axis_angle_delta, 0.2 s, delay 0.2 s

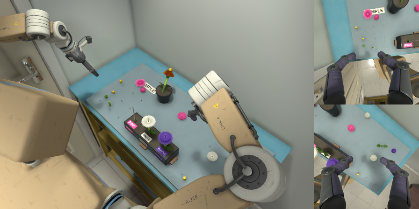R 461 -265 245, 33 11 -94, 34 -94 1, 67, tips 0 -42 146, 0 42 147. L 460 276 242, 32 -12 -94, -34 -94 1, 55, tips 0 36 146, 0 -35 147. Base. Camera -16 -384 917, 52 36 -78, 53 -85 -4

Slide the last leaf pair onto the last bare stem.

right position: 0.0 -0.9 -0.2; rotation: 1.00 -0.01 -0.07 0.5; gripper: 6.8; thumb: 0.0 -0.1 0.0; index: 0.0 0.0 0.0
left position: 0.0 -0.9 0.2; rotation: 1.00 0.08 -0.06 0.5; gripper: 5.5; thumb: 0.0 0.0 0.0; index: 0.0 0.0 0.0
base: -0.1 0.9 0.7
